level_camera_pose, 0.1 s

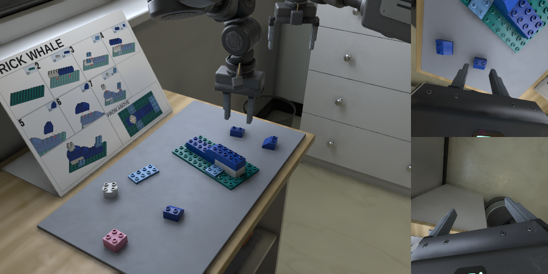R 255 512 1234, 0 100 0, 100 0 -2, 110. L 82 575 934, 1 100 0, -94 1 35, 46. Base. Camera 637, 0 56 83, 100 0 0
R564628559500600500600500498110 L521644484501600500406501535046 B500500500

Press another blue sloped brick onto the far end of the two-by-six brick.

L521646484500600500406500533046
